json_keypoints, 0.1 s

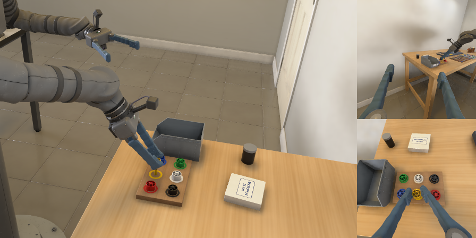R 636 -273 67, 57 1 -82, 2 -100 0, 23. L 474 247 154, 75 -66 -7, -66 -74 -12, 124. Camera 661 -1083 690, 3 85 -52, 100 2 8
{"right": {"points": [567.1, -274.8, 165.0, 635.2, -251.6, 66.6, 636.2, -294.9, 66.6]}, "left": {"points": [383.8, 326.6, 162.5, 425.8, 194.2, 145.8, 521.3, 300.7, 162.4]}}

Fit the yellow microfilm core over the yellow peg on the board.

{"right": {"points": [566.2, -275.7, 158.7, 634.7, -257.1, 60.4, 635.4, -291.5, 60.4]}}
